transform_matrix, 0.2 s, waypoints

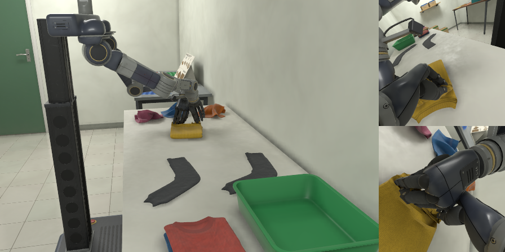R 555 155 846, 26 -16 -95, 12 98 -13, 0, tips 15 43 124, 22 55 127, 5 53 126, -13 46 122, -28 49 109. L 436 170 845, -30 -10 -95, 13 98 -14, 0, tips 16 -42 124, 23 -54 127, 5 -50 125, -13 -47 122, -28 -49 109. Base. Camera 212 -1543 1377, 16 94 -31, 98 -18 -1
right matrix: -0.958 0.122 0.261 0.555 0.081 0.983 -0.163 0.155 -0.277 -0.135 -0.951 0.846; gripper: 0.000; thumb: 0.015 0.043 0.124; index: 0.022 0.055 0.127; middle: 0.005 0.053 0.126; ring: -0.013 0.046 0.122; little: -0.028 0.049 0.109
left matrix: -0.945 0.126 -0.301 0.436 0.162 0.982 -0.098 0.170 0.283 -0.141 -0.949 0.845; gripper: 0.000; thumb: 0.016 -0.042 0.124; index: 0.023 -0.054 0.127; middle: 0.005 -0.050 0.125; ring: -0.013 -0.047 0.122; little: -0.028 -0.049 0.109
base: 0.000 0.000 0.000

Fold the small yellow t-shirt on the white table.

right matrix: -0.963 0.122 0.242 0.554 0.085 0.984 -0.158 0.155 -0.257 -0.132 -0.957 0.846; thumb: 0.021 0.084 0.099; index: 0.019 0.028 0.113; middle: 0.005 0.040 0.119; little: -0.028 0.050 0.109
left matrix: -0.950 0.130 -0.283 0.437 0.163 0.982 -0.097 0.169 0.265 -0.138 -0.954 0.845; thumb: 0.021 -0.083 0.099; index: 0.018 -0.024 0.112; middle: 0.005 -0.037 0.118
